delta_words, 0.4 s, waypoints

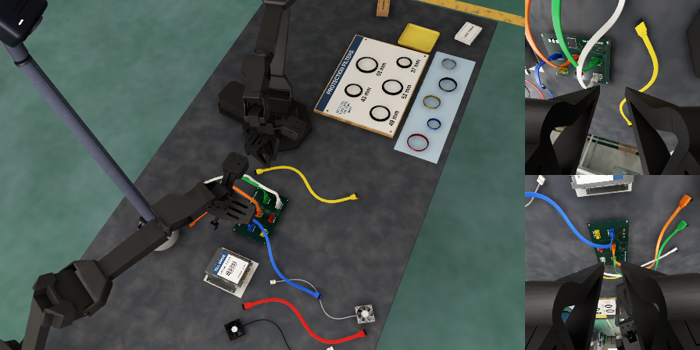R -141 1070 576, 20 92 33, -88 2 48, 19. L -60 1118 744, 13 94 -30, 44 22 87, 29. Camera 1234, -6 85 53, 100 7 0

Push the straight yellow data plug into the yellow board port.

R up 3 tipaway 0 close 1 L left 37 down 40 away 27 tipaway 12 ccw 23 tipleft 9 close 1
